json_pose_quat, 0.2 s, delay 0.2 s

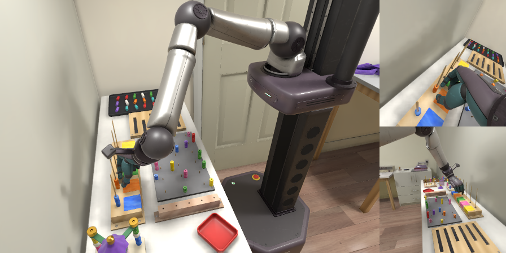R 667 161 55, 34 7 -94, 20 -98 0, 11, tips 15 29 124, 15 65 125, 7 44 72, -10 41 62, -22 40 57. Base. Camera 614 699 611, -23 -78 -59, -96 29 -1
{"arm": {"position": [0.667, 0.161, 0.055], "rotation": [0.018, -0.980, -0.101, -0.173], "gripper": 0.011, "thumb": [0.015, 0.029, 0.124], "index": [0.015, 0.065, 0.125], "middle": [0.007, 0.044, 0.072], "ring": [-0.010, 0.041, 0.062], "little": [-0.022, 0.040, 0.057]}, "base": [0.000, 0.000, 0.000]}

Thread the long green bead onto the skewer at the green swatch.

{"arm": {"position": [0.583, 0.141, 0.062], "thumb": [0.015, 0.028, 0.123], "middle": [0.007, 0.044, 0.074], "ring": [-0.010, 0.041, 0.066], "little": [-0.021, 0.040, 0.059]}}
